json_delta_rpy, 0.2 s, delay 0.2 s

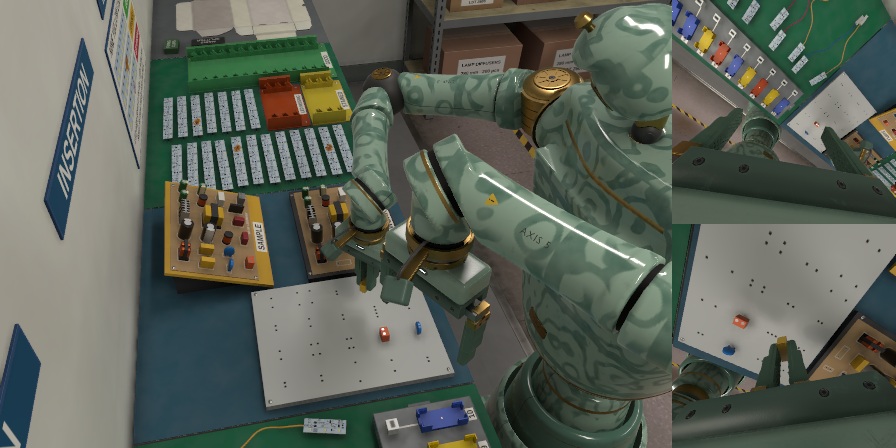R 424 -157 79, 0 1 -100, 67 -74 0, 11. L 437 165 359, 0 0 -100, 50 -87 1, 110. Base. Camera 627 589 931, -14 -72 -68, -98 20 -1

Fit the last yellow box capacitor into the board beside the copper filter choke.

{"right": {"position": {"x": 5.9, "y": -42.1, "z": -2.4}, "rotation": {"roll": 0.2, "pitch": 0.0, "yaw": -14.2}, "grip": 0.00}}
